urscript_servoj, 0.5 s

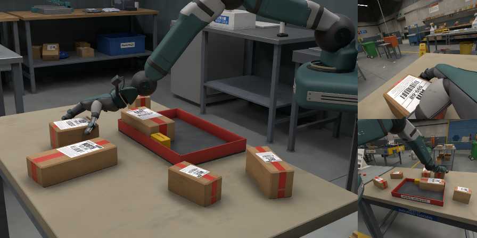R joints -24 64 79 -23 65, 741 351 922, 28 73 -63, 93 -37 -1, 96, tips 19 -11 122, 21 105 123, 4 108 124. Torso joints 703. Base. Camera 87 1406 1358, 29 -90 -32, -95 -31 1
servoj([-0.4276, 1.1149, 1.3792, -0.3936, 1.1268])
rq_move(0)
set_thumb([0.019, -0.011, 0.122])
set_index([0.021, 0.105, 0.123])
set_middle([0.004, 0.108, 0.124])
set_torso([0.703])
set_base([0.000, 0.000, 0.0000])

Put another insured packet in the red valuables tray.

servoj([-0.4253, 1.1171, 1.3797, -0.3986, 1.1231])
set_thumb([0.014, -0.017, 0.120])
set_index([0.021, 0.112, 0.121])
set_middle([0.004, 0.106, 0.125])
set_base([0.000, 0.000, -0.0004])
